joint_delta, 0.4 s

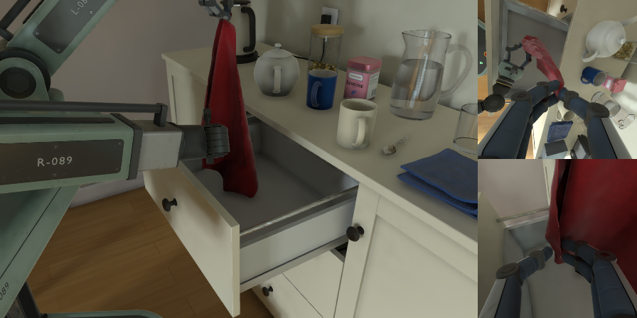R joints -39 74 65 64 -55 0, 381 333 762, -12 86 -50, 99 14 0, 13, tips 0 -15 145, 12 14 147, -12 14 147. L joints 23 132 38 -2 -112 -164, 439 340 1096, 30 16 -94, 72 61 33, 0, tips 0 7 147, 12 -3 148, -12 -4 148. Torso joints 511. Camera 436 -549 1225, 3 87 -50, 100 -4 0

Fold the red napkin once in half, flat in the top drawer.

R497500501500502502490t500505500i500494500m500495500 L500500500500500500501t500491496i500507497m500507497
